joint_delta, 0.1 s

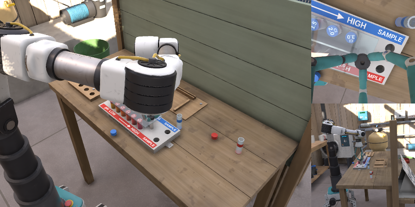R joints 72 93 -89 117 -98 74 -35, 328 -423 89, 0 0 -100, -50 -87 0, 20, tips 0 -17 198, 14 7 198, -14 8 198. Torso joints 448. Base. Camera -362 -825 814, 68 37 -64, 45 -89 -4

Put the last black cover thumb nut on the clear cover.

R490500513499504504873498t500526490i471480485m527478486 B500500500
